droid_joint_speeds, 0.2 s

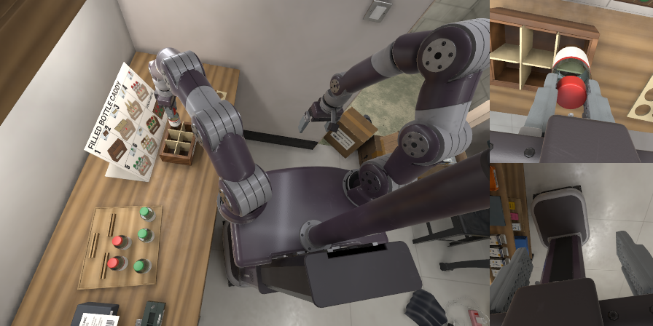R joints -13 7 19 128 0 26 13, 326 -126 334, 0 0 -100, 0 -100 0, 94. L joints 25 57 18 60 0 44 51, 526 403 198, 0 0 -100, 97 -25 0, 31. Torso joints 878. Base. Camera -103 275 1019, 40 -16 -90, -13 -98 12

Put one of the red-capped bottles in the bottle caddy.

[0.00, 0.00, 0.00, 0.00, 0.00, 0.00, 0.00, 0.00, 0.00, 0.06, -0.01, -0.04, 0.00, -0.01, 0.00, 0.78, -0.001, 0.000, 0.000, 0.00]
